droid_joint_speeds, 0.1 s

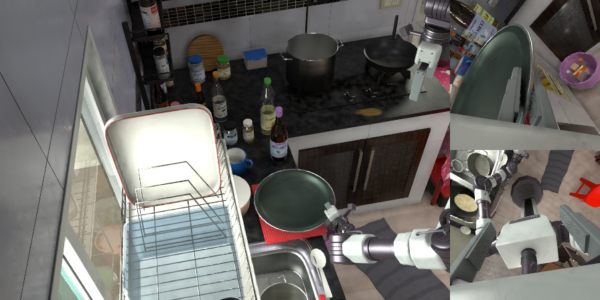R joints 170 11 -128 72 37 115 -94, 306 -49 838, 0 0 -100, 0 -100 0, 104. L joints 53 4 -136 62 41 -26 -157, 550 -126 62, 67 -65 -35, -57 -14 -81, 13. Torso joints 930. Camera 120 984 1579, 47 -53 -71, -80 -59 -8

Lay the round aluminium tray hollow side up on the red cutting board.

[0.01, 0.00, -0.03, 0.05, 0.04, -0.04, 0.02, 0.00, -0.31, -0.17, -0.02, -0.73, -0.01, 0.35, 0.26, 1.00, 0.010]
